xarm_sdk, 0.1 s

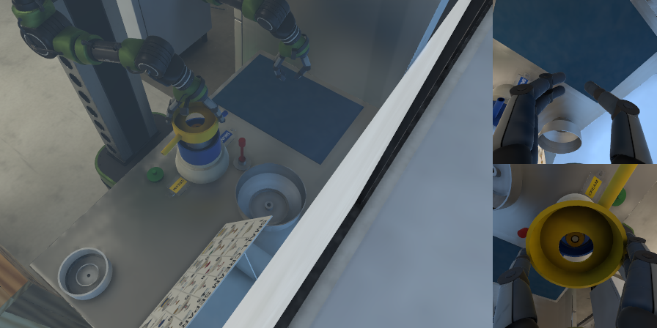R 492 -110 1010, 0 0 -100, -83 -56 0, 126, tips 0 -76 145, 12 76 146, -12 76 146. L 608 221 984, 1 0 -100, 86 51 1, 28, tips 0 23 145, 12 -22 146, -12 -22 146. Base. Camera 1004 -580 1844, -31 44 -85, 81 58 1
right.set_servo_cartesian([492.3, -110.0, 1010.2, -179.9, 0.1, -56.2])
right.set_gripper_position(850)
right.move_thumb(0.0, -76.2, 145.1)
right.move_index(11.5, 76.0, 145.6)
right.move_middle(-11.5, 76.0, 145.6)
left.set_servo_cartesian([608.2, 221.3, 983.5, 179.7, 0.1, 120.6])
left.set_gripper_position(189)
left.move_thumb(0.0, 23.3, 145.5)
left.move_index(11.5, -21.6, 146.5)
left.move_middle(-11.5, -22.0, 146.4)
base.move(0.0, 0.0, 0.0)

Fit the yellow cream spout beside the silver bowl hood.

right.set_servo_cartesian([492.9, -110.1, 1004.5, -179.4, -0.2, -56.0])
right.set_gripper_position(808)
right.move_thumb(0.0, -70.7, 147.4)
right.move_index(11.5, 71.3, 147.5)
right.move_middle(-11.5, 72.3, 147.3)
left.set_servo_cartesian([608.1, 221.2, 983.5, 179.7, 0.1, 120.6])
left.set_gripper_position(191)
left.move_thumb(0.0, 23.6, 145.1)
left.move_index(11.5, -22.0, 146.6)
left.move_middle(-11.5, -22.3, 146.5)
base.move(-0.1, -0.1, 0.0)
